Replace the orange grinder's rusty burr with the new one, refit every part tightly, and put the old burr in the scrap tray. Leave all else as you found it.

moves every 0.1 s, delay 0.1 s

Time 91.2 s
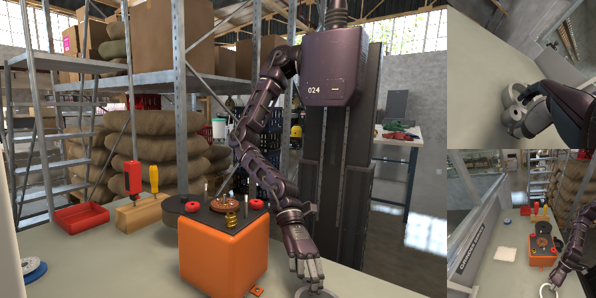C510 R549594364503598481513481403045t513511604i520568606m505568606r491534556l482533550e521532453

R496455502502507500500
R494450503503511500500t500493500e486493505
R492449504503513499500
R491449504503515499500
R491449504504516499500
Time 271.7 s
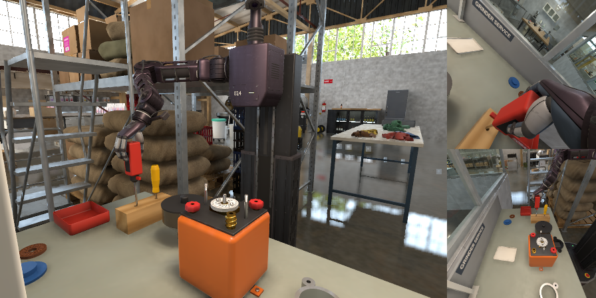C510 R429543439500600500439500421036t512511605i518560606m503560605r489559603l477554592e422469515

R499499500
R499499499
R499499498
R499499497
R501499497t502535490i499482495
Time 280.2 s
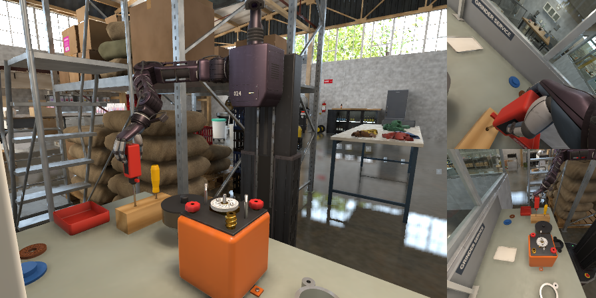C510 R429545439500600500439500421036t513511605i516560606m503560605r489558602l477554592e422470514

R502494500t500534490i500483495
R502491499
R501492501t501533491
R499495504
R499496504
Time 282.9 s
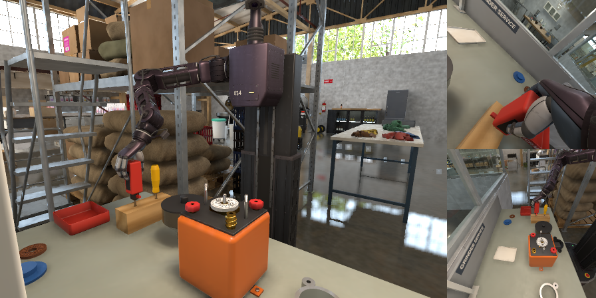C510 R429559440500600500439500421036t513511605i517560606m503560605r489559602l477554592e423478512

Rt500509499i500496499m500497499r500499500
Rt500499500i500501500m500501500r500501500l500501500
Rt500497500i500503500m500503500r500503500l500504500
Rt500495500i500505500m500505500r500505500l500506500
Rt500488499i500518499m500517500r500520499l500521499
Rt500492499i500514499m500514500r500515500l499518500
Rt500497500i501509500r500511499l501513499
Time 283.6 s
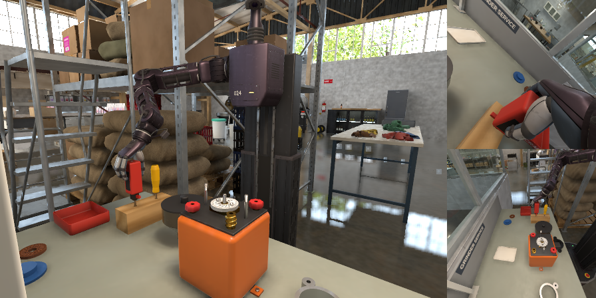C510 R429559440500600500439500421052t513504605i517568606m503568605r489567603l477564592e423478512

Rr500502500
Rt500502500l501503499
hold
Rt500501500
hold
R501498500
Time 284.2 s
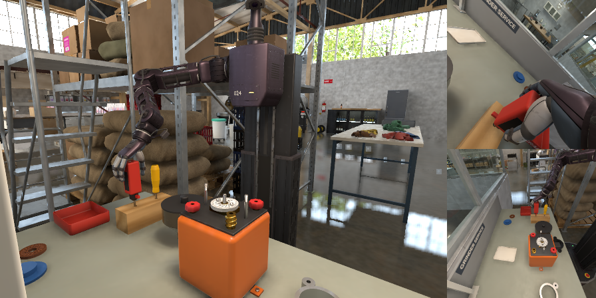C510 R429559440500600500439500421063t513502604i518577606m503577605r489577602l477578590e423478512

R501489500e499492501
R501478500e498486504
R502468500e497480509
R502463500e498480509
R501467500e498481510
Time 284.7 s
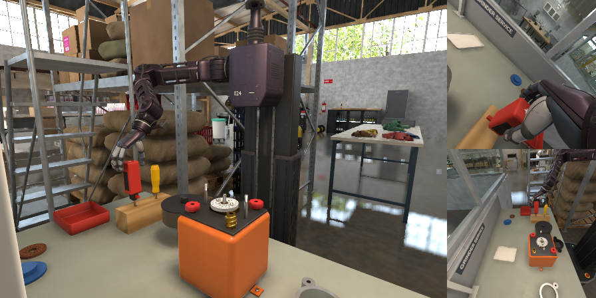C510 R429549440500600500439500421063t513502604i518577606m503577605r489577602l477579590e422473514

R501475500e499485507
R501487500
hold
R501500500
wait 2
R505500496500498501500
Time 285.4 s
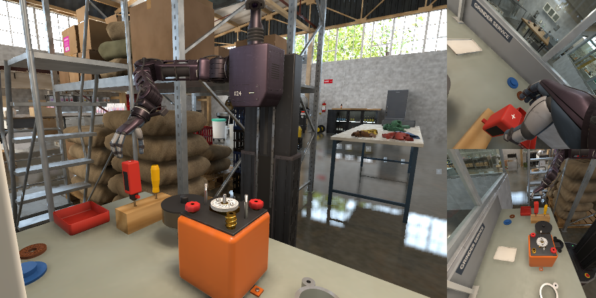C510 R429540440500600500439500421063t513502604i518577606m503577605r489577602l477579590e422467516

R515502487500493502500e501507489
R530505475501486504500e502517477
R547507463500480506500e505525465
R564508456499475506500e510535458
R578507454497473504500e517545456
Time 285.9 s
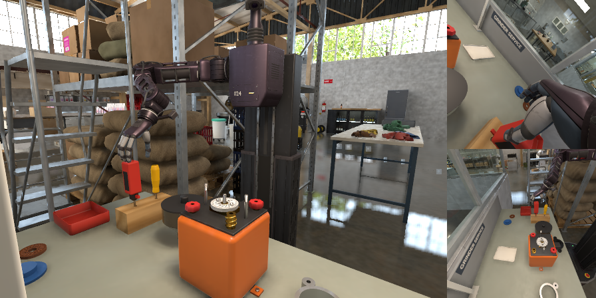C510 R440542430494600500455498411063t513502604i518577606m503577605r489577602l477579590e423473506

R586503457494475501500e525552458
R586497463492478499500e532555464
R581492470492482497500e536554471
R568490477492487496500e536547479
R550490484493492496500e532537487
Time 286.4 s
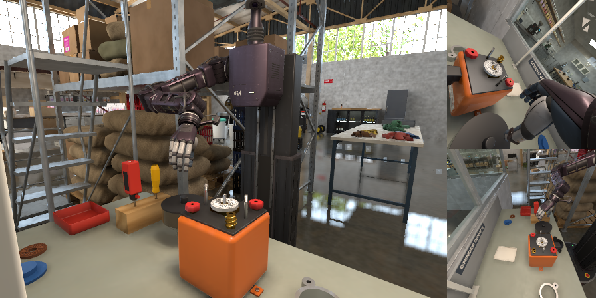C510 R483542409495599488496488401063t513502604i518577606m503577605r489577602l477579590e437499485

R533492491495495497500e523525493
R516495496498498498500e512513497
R506498499
hold
hold
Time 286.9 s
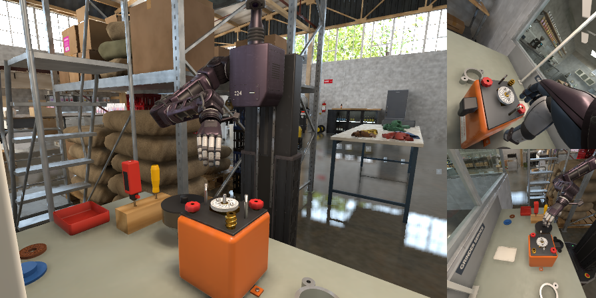C510 R498539404501598481504481402063t513502604i518577606m503577605r489577602l477579590e448511481

hold
hold
R500501500
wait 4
Rt500498500i501503500m501501500r500495499l500499500
Rt500493500i501507500m501505501r501479494l501486503
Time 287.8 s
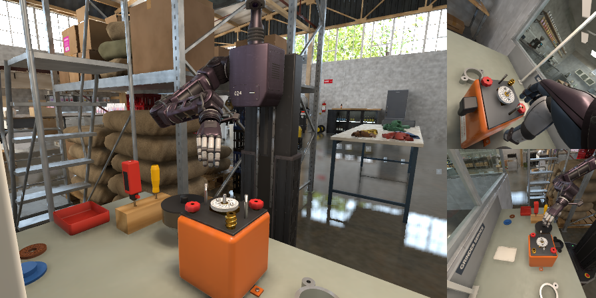C510 R498539404501598481503481402063t513502604i518577606m503577605r489577602l477578590e447511481

Rt500490499i502510499m502510500r502461476l504463494
Rt500490499i502508499m502511500r502464463l506456473
Ri501505499r502480465l503472461
Rl501491469
Rm500501500l499502486
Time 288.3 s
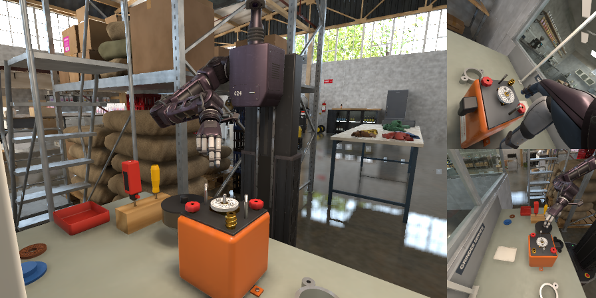C510 R498539404501598481503481402081t513490603i520589604m506589605r491533563l482531560e447511481

Rr500500495l501500495
Rl501501497
Rr500500498
Rr500500499l500500499
B500504500
B500514500
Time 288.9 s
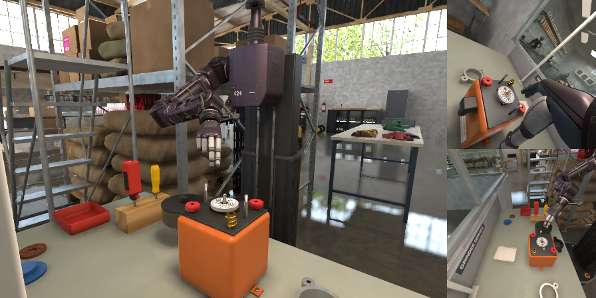C510 R498539404501598481503481402081t513489603i520589604m505590605r491533557l482533550e447511481

Rr500501499 B500527500
R505500498 B500540500
B500550500
B500558500
B500562500
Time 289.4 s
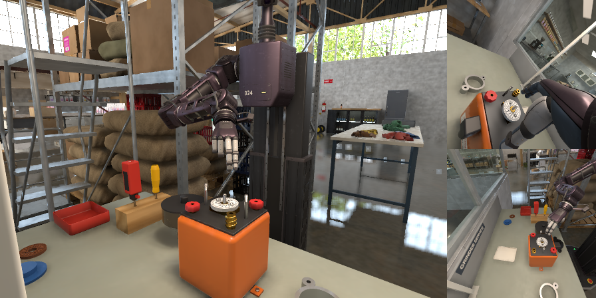C510 R511539394501598481504481402081t513489603i520589604m505590605r492534555l482533550e461511471

B499563500
B499562500
B500559500
B500553500
B500543500
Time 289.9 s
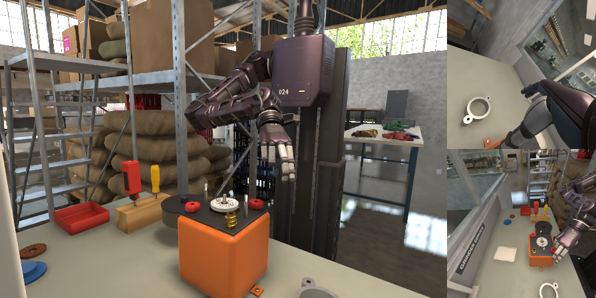C510 R537539374501598481503481402081t513489603i520589604m505590605r492534555l482533550e487511451

B500532500
B500520500
hold
hold
B500500500
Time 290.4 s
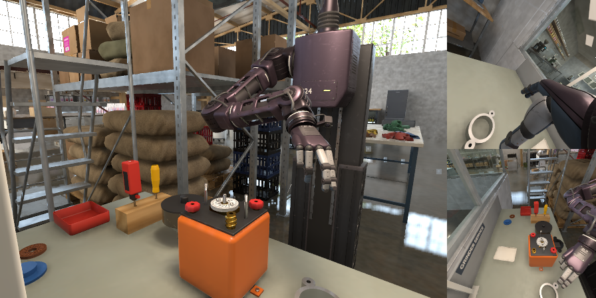C510 R550539364500598481503481402081t513489603i520589604m505590605r492534555l482533550e499511442

hold
hold
hold
hold
hold
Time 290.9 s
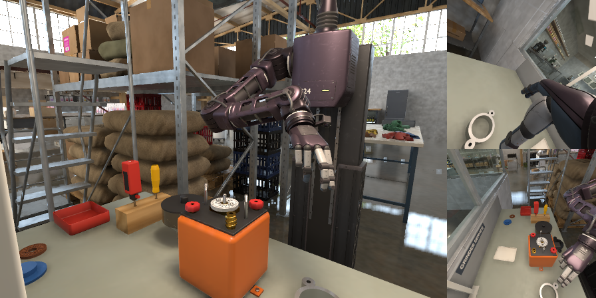C510 R550539364501598481503481402081t513489603i520589604m505590605r492534555l482533550e499511442

hold
R501512500t500510501i500493501m500494500
R501526500t500517501i500485501m500488500
R500536500t500515501i500486501m500488500
R500541500t500513500i500489500m500488500
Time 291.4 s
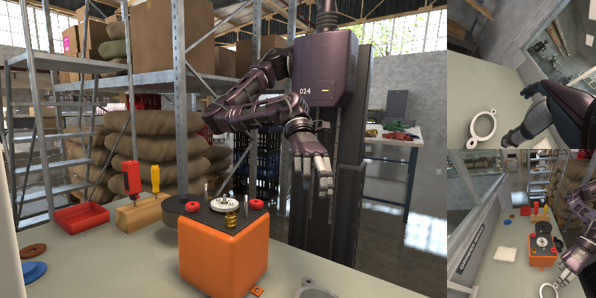C510 R549545364501598481503481402072t513498604i520581606m505584605r492534555l482533550e500513443

R501543501t500506500i500491500m500488500
R501544501t500506500i500496500m500495500e510515509
R501544501t500503500i500496500m500495500e511513508
R500543500t500506500e513514507
R500543500t501519497i499491499m500491498r500500498l500500498e514514506
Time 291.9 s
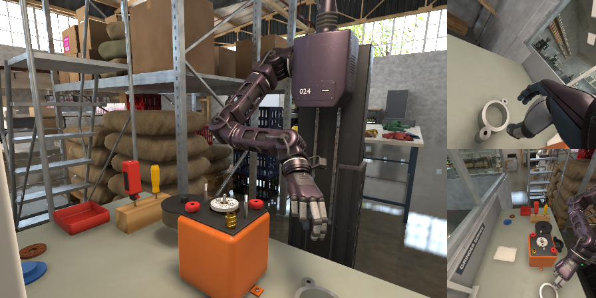C510 R549567365501598481503481402045t513511604i520568606m505570605r492534555l482533550e505522448

R500542500t500508499i500496499m500495499r500500499l500500499e515514505
R501535500t500494500i500502500m500501500r500500501l500501500e514511503
R501526500499500500500l500500501
R501515501r500500501
R500505501
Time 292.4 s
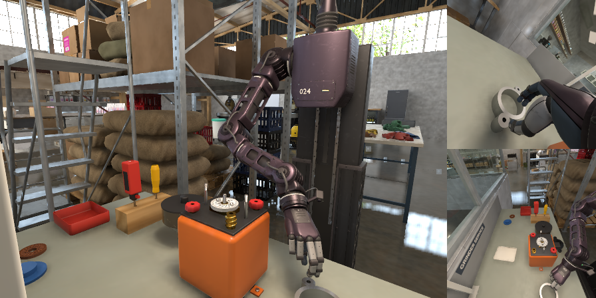C510 R549587365501598481504481402038t513515604i520566605m505566605r492534555l482533550e513528450

hold
hold
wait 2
R502507499501501500500t500502500i500499500
R504514499t500501500m500499500
R504515499500501500500
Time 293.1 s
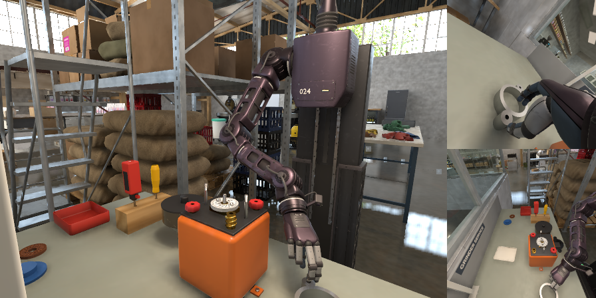C510 R549590365501598481503481402042t513512604i520567605m505567605r492534556l482533550e514529450

R502514500
R501512500
R501511500
R501507500
hold
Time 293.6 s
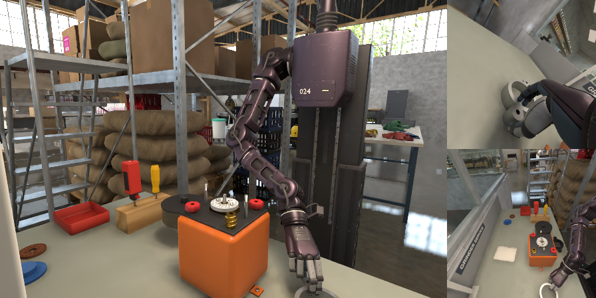C510 R550597365501598481502481402041t513513604i520566605m505566605r492534556l482533550e519531450

hold
Rt500506500i500494500m500494500
Rt500512500i500488500m500488500
Ri500488500m500488500
Rt500504499i500497499m500498499
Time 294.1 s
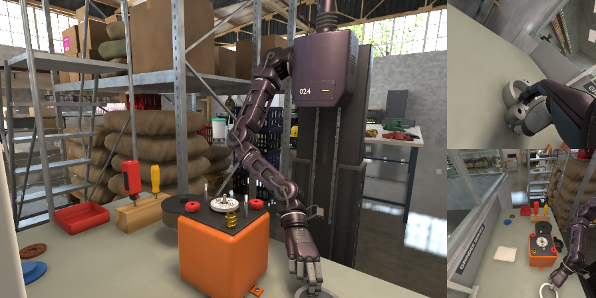C510 R550598364501598481502481402031t513517605i520560606m506561606r492534556l482533550e520532450

Rt502517496i499494498m499494497r500500498l501500498
Rt503529490i499489496m499489494
Rt502523493i499490497m499490496r500500497
Rt503525493i499487497m499487496l501500498
Rt503522494i499487497m499488496r500500498
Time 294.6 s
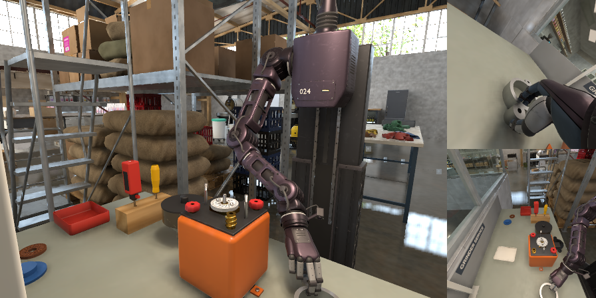C510 R550598365501598481502481402029t512519604i520560605m505560605r492534553l483533548e520532450

Rr500500498l501500498
Rt503523493i499488497m500488496r500500498l500500498
hold
Rr500500498l500500498
hold
R500499499
Rr500501498l500501499
hold
